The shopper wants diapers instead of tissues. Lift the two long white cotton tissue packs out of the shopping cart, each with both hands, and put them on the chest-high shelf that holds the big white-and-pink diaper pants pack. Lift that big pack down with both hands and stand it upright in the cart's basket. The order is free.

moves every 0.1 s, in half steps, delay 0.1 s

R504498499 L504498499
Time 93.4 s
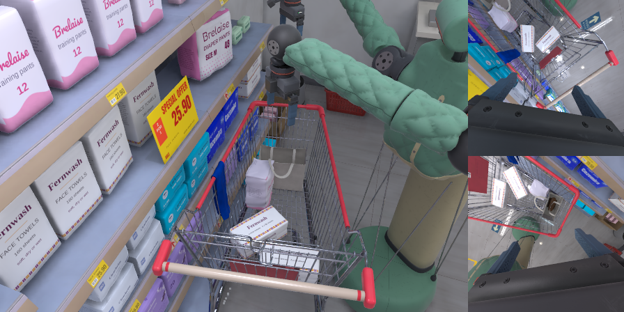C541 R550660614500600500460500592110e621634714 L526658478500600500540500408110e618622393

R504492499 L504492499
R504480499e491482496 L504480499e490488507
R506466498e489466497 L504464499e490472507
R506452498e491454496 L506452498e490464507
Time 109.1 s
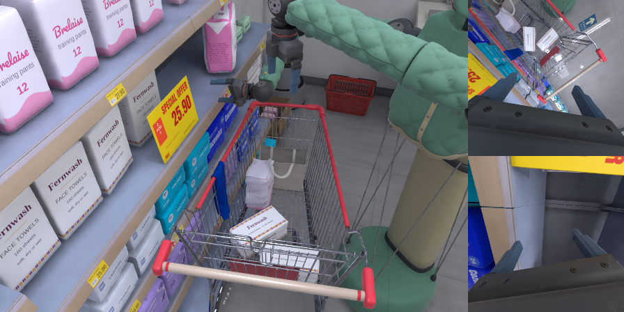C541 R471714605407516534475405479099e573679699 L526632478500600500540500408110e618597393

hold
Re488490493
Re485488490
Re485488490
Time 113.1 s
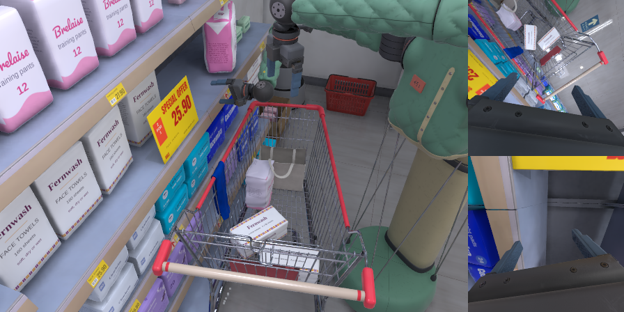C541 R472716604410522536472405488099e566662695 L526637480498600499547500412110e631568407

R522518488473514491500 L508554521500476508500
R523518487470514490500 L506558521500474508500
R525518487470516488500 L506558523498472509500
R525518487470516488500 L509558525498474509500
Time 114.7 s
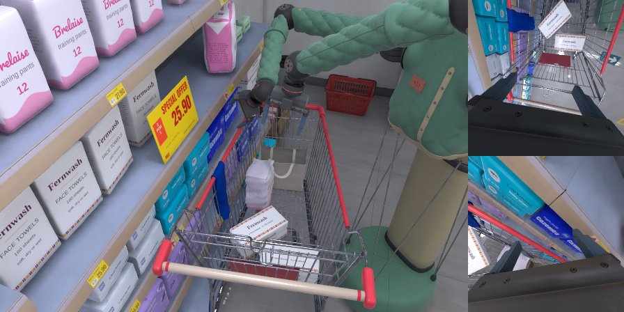C541 R492736586446577533470445578102e557668686 L530691501477596486593518468110e615564434

R528524467475524490500 L511562524499478511500
R528526465476524490500 L510564522501478512500
R527528463478524489500 L510562522503478512500
R529532457479528491500 L511566524506478513500
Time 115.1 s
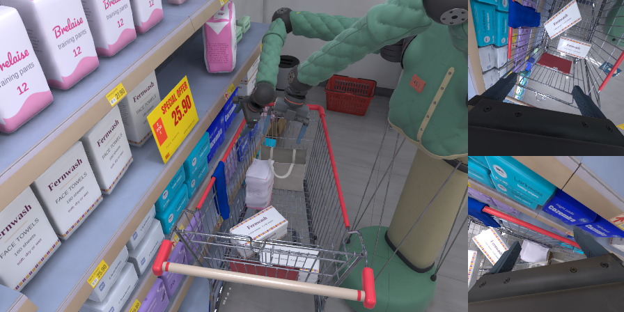C541 R497743579458587527483463591105e554671683 L532706507472594482595526485110e608565448

R532536452479528493500 L511568524509480516500
R533542447481528493500 L513572525512482520500
R534544445483530492500 L516572527514482519500
R534544445483530492500 L514570527516482519500
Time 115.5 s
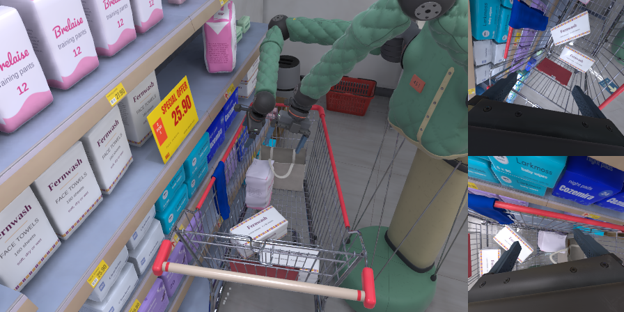C541 R504753568469592523502477597105e549678676 L534722513462591484592539501110e601569462

R536546442483532492500 L513572525516482520500
R533546441483532492500 L513572525516482520500
R533546441483530492500 L513572525516482520500
R530548450485528492500 L512574522515484517500
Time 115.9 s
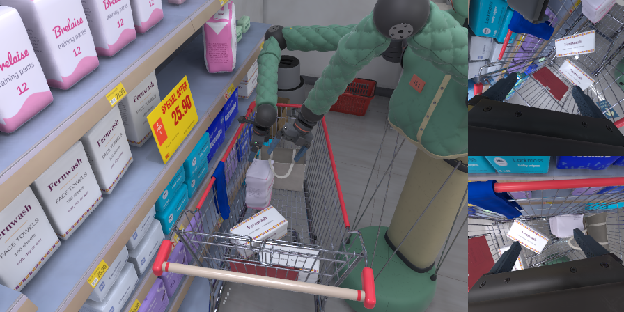C541 R510763556479596517525488596105e545686667 L536738518451586489584551518110e589584461

R525554462489528491500 L512580520514486513500
R518562476492526492500 L508586514511488509500
R512570490493524491503 L506590507508490506500
R508576500497522490500 L505596503509492502500
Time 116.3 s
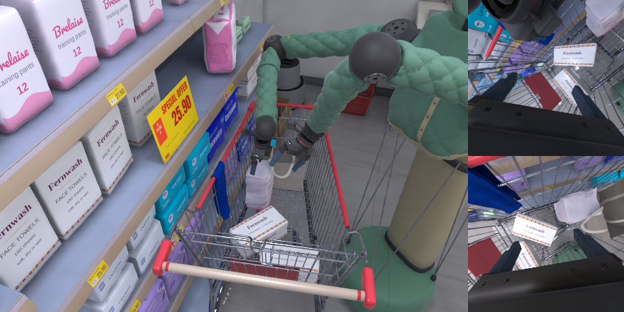C541 R514778550490598514543492590105e545695663 L537758522446583491578554530110e578609455

R504576505499520490500 L502598499508494498500
R500578508499520490500 L503600495507496496500
R500580508499520490500 L503600495507496496500
R503582510499520490500 L503604497506496498500
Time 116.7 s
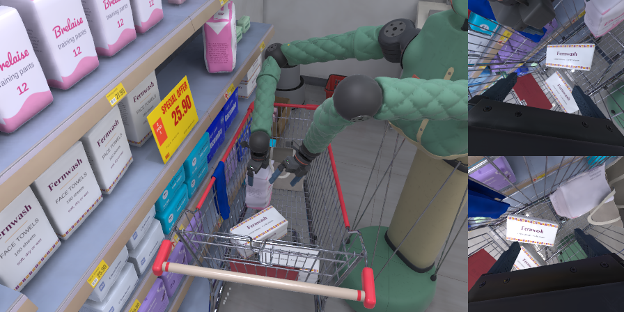C541 R514796552500599514556488582108e546704660 L537781521448585494578550537110e572633449

R503580510500520492500 L504602499506494498500
R503580510500522492500 L504604499507494496500
R502580508499522490500 L503604497507496496500
R500580508499520490500 L501602496508496498500
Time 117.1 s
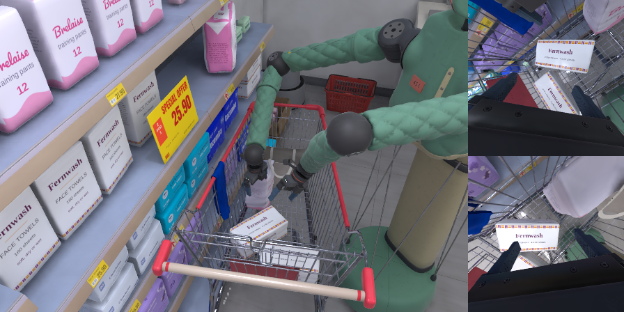C541 R514815554510599513568483572108e548713657 L537804521451587496578546542110e571658445

R500578506498520492500 L501598498508494498500
R502580508500520492500 L503600497507494496500
R502578508499520490500 L502600499505496496500
R502570506500518492500 L501590498506496498500
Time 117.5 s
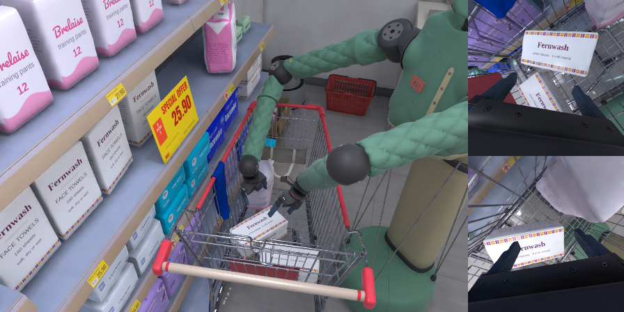C541 R514833555519598510576478561108e551722652 L536827521453588498577542547110e574681443

R500562508500518494500 L503580497506496498500
R501544504498512494500 L501558498504496499500
R502530501499508496500 L502538501504498499500
R502514499 L502518499
